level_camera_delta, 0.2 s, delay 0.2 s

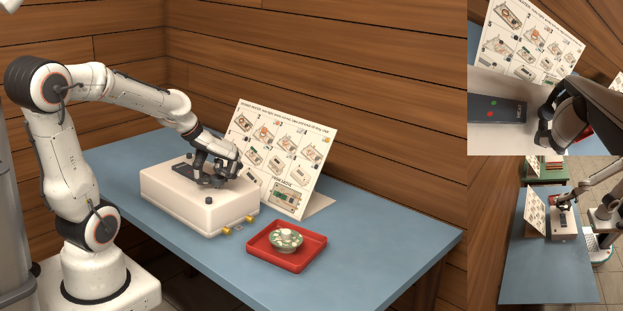R -38 671 1292, 0 100 0, 95 0 32, 20, tips 24 39 154, 24 95 156, 9 64 89, -15 60 80, -31 60 72. Base. Camera 787, 1 41 91, 100 -2 0

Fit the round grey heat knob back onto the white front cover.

R499504502500500500485t501513496i502487495m500500500r500500501l501500500 B500500500
